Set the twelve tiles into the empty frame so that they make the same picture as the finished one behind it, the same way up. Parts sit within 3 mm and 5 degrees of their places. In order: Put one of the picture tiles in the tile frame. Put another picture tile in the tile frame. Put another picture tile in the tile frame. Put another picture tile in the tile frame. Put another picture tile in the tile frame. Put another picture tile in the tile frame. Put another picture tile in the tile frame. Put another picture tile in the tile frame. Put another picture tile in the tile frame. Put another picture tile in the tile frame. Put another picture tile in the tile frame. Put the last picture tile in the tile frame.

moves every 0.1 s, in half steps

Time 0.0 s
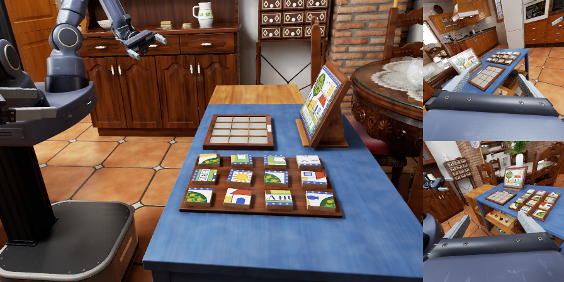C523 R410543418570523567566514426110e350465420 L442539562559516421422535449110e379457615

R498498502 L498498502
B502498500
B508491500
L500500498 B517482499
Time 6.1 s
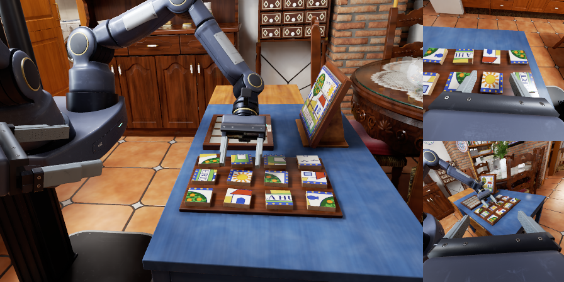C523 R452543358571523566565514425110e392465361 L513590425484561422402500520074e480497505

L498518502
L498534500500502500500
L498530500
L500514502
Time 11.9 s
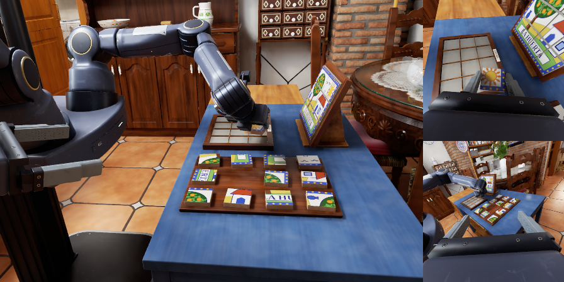C523 R452543358571523566565514425110e392465361 L529585480530560574592500462055e486523506

L502516522498462500500e496500463
L500516518498466500500e495506467
L501518514500474500500e495512467
L499514508500484500500e495504475
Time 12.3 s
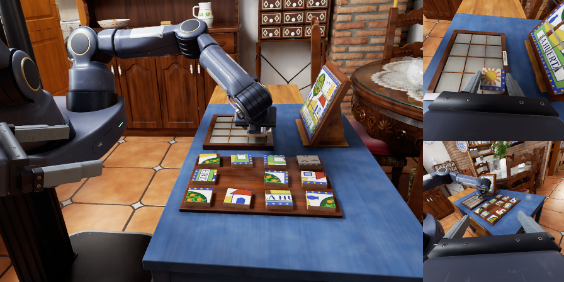C523 R452543358571523566565514425110e392465361 L530589484511561579599500486055e485524499

L500508504e498500482
L500502502500498500500e497498490
L498502502e497496490
hold
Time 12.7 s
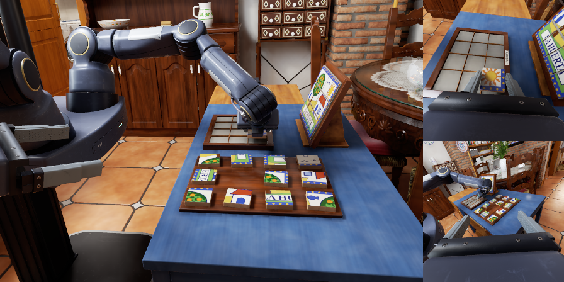C523 R452543358571523566565514425110e392465361 L530591484508561579599501489055e484523497

hold
hold
L500500500
L502504496500502498500
L502510498
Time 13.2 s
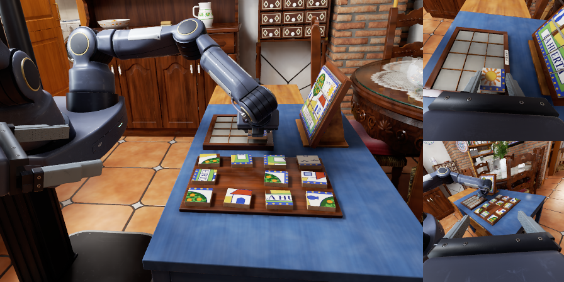C523 R452543358571523566565514425110e392465361 L530591484509561579599500489055e484524496

L500512500
L500514502
L500512502
L498508502
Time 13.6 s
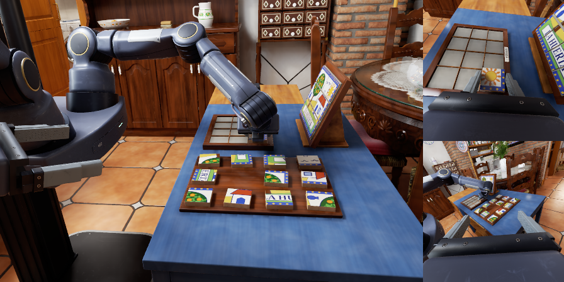C523 R452543358571523566565514425110e392465361 L531594483509560579599500489055e484526495

L498504502500500500510
L498502502500500500507
hold
hold
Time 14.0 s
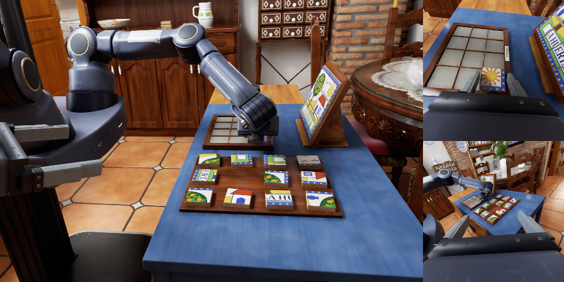C523 R452543358571523566565514425110e392465361 L531595483509560579599500489062e484526495

hold
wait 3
L498480502
L498462500500502500512
L499456488500508500500e496466496
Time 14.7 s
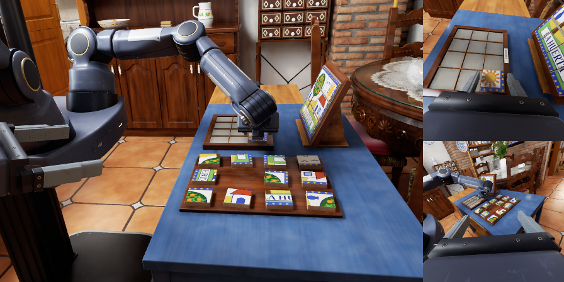C523 R452543358571523566565514425110e392465361 L531592483510560579599500488062e484524495

L501462474500518500500e493464489
L502472460500528500500
L501482448500534500500
L502488438500536500500
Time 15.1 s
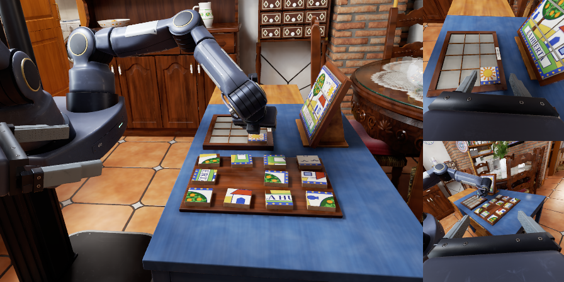C523 R452543358571523566565514425110e392465362 L531586476522560577596500473074e482517492

L503494432500536500500
L503496430500536500500
L501498432498536500500
L501498430498538500500
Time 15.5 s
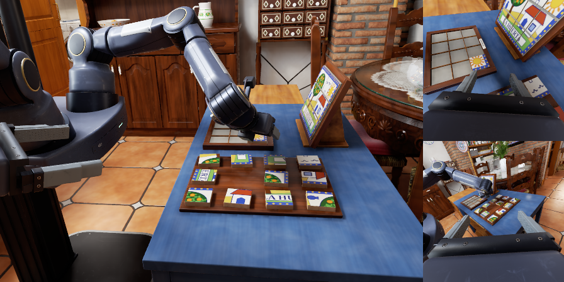C523 R452543358571523566565514425110e392465362 L532585460544560567584500445074e480515486

L503498430500536500500
L503500430500536500500
L503498430500536500500
L501498432500536500500
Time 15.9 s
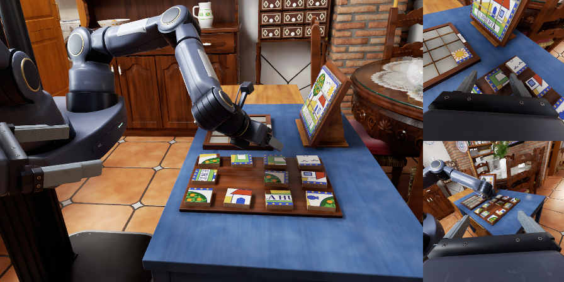C523 R452543358571523566565514425110e392465362 L533585444560560553566501425074e477514480

L501498430498538500500
L501500430498538500500
L501498430498536500500
L501498430500536500500
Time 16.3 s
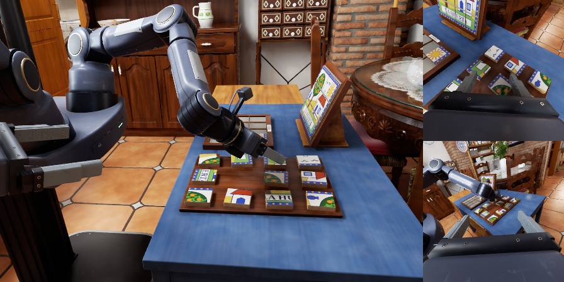C523 R452543358571523566565514425110e392465362 L533585429572561534543500410074e475513476

L503498430500536500500
L503502430500536500500
L501504432498538498500
L499510436498538498500
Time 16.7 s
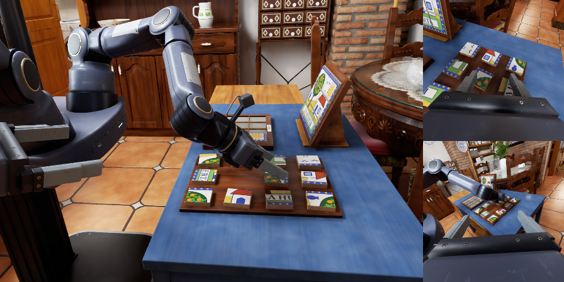C523 R452543358571523566565514425110e392465362 L534586413578561514517500401074e473514473

L500514446500536500500
L500516460500530500500
L501516474498524500500
L499512486498516500500
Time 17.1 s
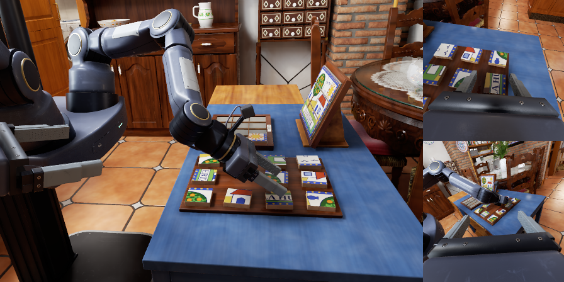C523 R452543358571523566565514425110e392465362 L534589403579561496495500400074e474516473

L499506494
L498502500500502500500
hold
hold
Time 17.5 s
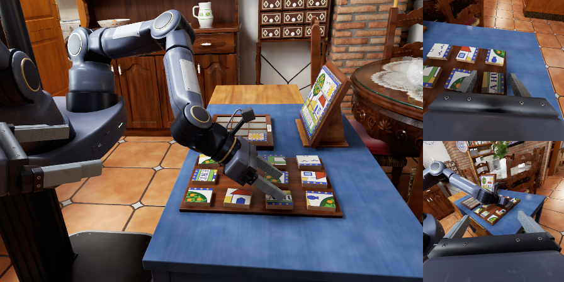C523 R452543358571523566565514425110e392465362 L534590402579561493491500400074e474516474

hold
L498516502
L498532500
L498530500
